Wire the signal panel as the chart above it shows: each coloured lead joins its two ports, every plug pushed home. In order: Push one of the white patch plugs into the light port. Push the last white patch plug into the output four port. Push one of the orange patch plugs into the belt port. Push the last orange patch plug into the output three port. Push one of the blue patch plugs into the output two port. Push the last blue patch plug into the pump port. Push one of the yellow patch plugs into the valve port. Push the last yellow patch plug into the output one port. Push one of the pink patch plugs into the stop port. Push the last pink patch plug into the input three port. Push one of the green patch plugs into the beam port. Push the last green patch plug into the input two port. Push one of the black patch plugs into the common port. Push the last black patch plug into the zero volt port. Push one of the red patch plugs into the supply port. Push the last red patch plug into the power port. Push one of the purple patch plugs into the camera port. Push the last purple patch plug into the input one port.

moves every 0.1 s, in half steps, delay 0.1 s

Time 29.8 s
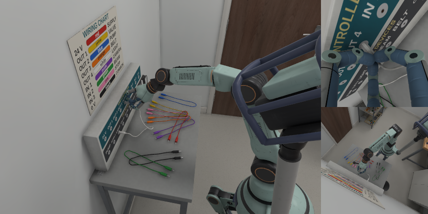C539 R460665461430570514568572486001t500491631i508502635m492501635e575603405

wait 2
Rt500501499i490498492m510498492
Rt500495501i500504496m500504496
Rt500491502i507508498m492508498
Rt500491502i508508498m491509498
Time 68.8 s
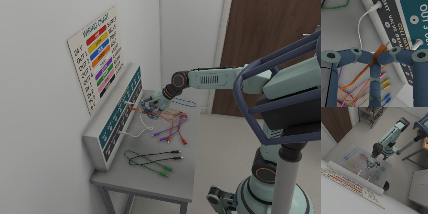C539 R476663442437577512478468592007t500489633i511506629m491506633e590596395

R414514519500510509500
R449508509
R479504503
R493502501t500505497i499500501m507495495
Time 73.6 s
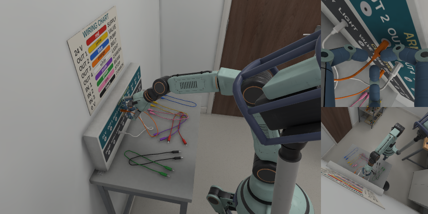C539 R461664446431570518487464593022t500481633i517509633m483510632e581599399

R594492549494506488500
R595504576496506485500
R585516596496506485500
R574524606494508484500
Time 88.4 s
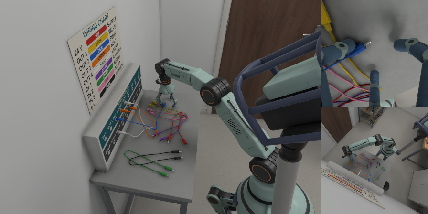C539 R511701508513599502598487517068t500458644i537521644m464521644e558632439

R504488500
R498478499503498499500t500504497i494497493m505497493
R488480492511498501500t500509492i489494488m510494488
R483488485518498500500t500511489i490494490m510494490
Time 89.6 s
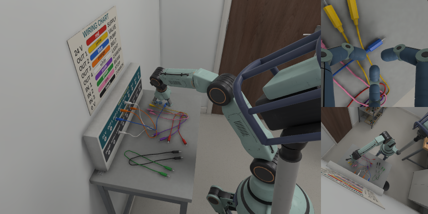C539 R503695500512592537597481516024t500479633i517510633m483510633e560618422

R499500502500500500500t500501499i496498498m504498498
Rt500502500i499500500m501500500
R501504503t500502499i497499499m503499499
R506520520500502500500t500502500i502501501m498501501
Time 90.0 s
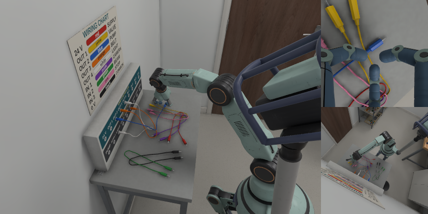C539 R503696501512592537597481516020t500480632i515509632m485509632e560618422

R511536538500506500500
R508538535m498501501
R505530518
R502520505
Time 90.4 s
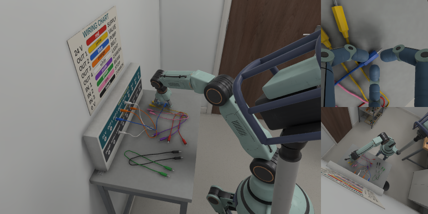C539 R505703507513592536597481513022t500481632i516510632m484510633e558622427

R499514497
R497508488
R494504480
R491504476t500499501
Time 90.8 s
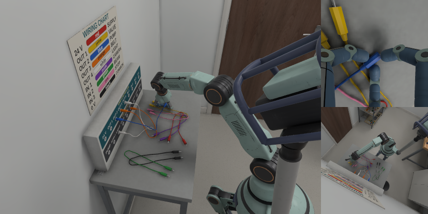C539 R505705505513592536597481513021t500482632i517510632m484510632e558621426

R489504473
R488502470
R490500473m498499501
R498494490t500498501
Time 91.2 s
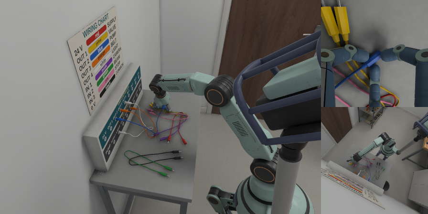C539 R502704499513592537597481513022t500482632i517510633m484509633e558620423

R502482505
R502470510
R502464505t500501500m500501500
R502476501m501501500
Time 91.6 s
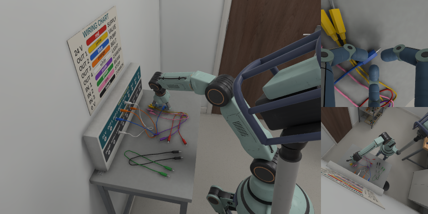C539 R503699500513592536597481513023t500480633i517510633m483509633e559619423

hold
hold
R499514502500498500500t500498500i501501500m498501500
R499528502500496500500
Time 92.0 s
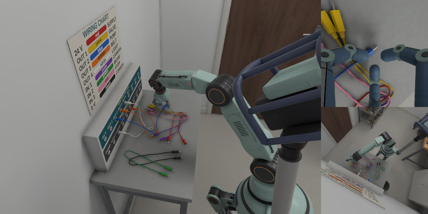C539 R503699500513592537597481514023t500481633i517510633m483510633e559619423

R501528503
R501520503
R501516503
R501512503
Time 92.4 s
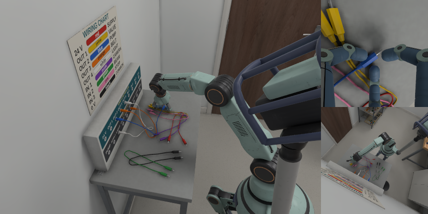C539 R503704501512592537597481515026t500479633i518511633m482511633e558620424

hold
R500504500
Rt500505500i496497500m504497500
hold
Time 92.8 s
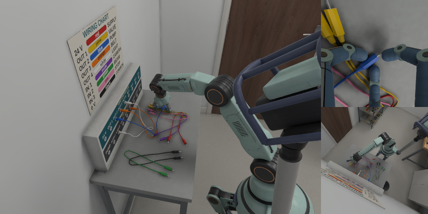C539 R503704501512592537597481515024t500480633i517510633m483510633e558620424

Rt500501500i500499500m500499500
Rt500503498i496498498m503498498
Rt500506497i493496496m507496496
Rt500507496i491495494m509495494
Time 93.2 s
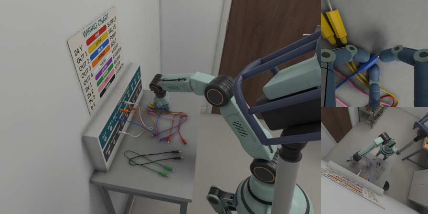C539 R503705501512592537597481515013t500485631i512507631m487507631e558620424

R502502501m507496496
R503502508t500504498i495497498
R506500516i496498499m505497498
R507500519t500503499i497498499m504497498
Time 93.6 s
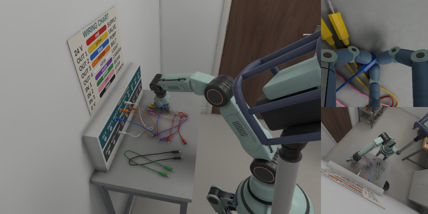C539 R503705503512592537597481515010t500486631i511506630m488507631e558621425

R507502519t500503499i498499499m503498498
R507502519t500502500i499499500m502498499
R506500516i499500500m502499499
R504500511t500499500i501501501m500499500
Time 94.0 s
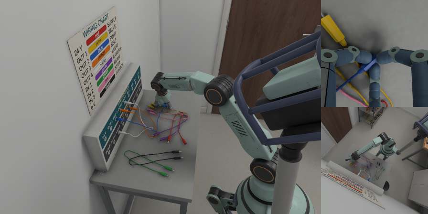C539 R505705506512592537597481515011t500486632i511506631m488508632e558622426

Rt500496500i505503501m496501500
Rt500493501i507504502m494503501
Rt500494501i506503501m494503501
Rt500495501
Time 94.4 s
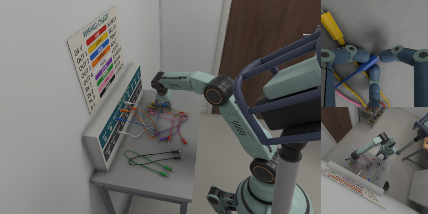C539 R505705507512592537597481515022t500481632i516510633m484510632e558622427

Ri502501500
Rt500497500
hold
hold
